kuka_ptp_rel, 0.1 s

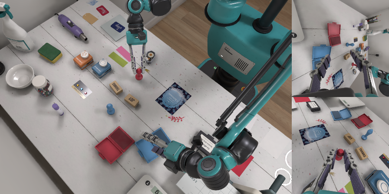R joints 31 39 161 45 84 -84, 513 -258 83, 45 54 -71, 77 -64 0, 23. L joints 2 56 121 48 87 3, 727 13 153, 8 -73 -68, 8 -67 74, 70. Torso joints 112. Camera 888 120 916, -32 -28 -90, -70 72 3

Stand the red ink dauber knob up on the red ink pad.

R: PTP_REL {A1 -2.03, A2 -0.50, A3 -2.49, A4 -0.25, A5 -1.43, A6 1.47}
R: GRIP(16.8)
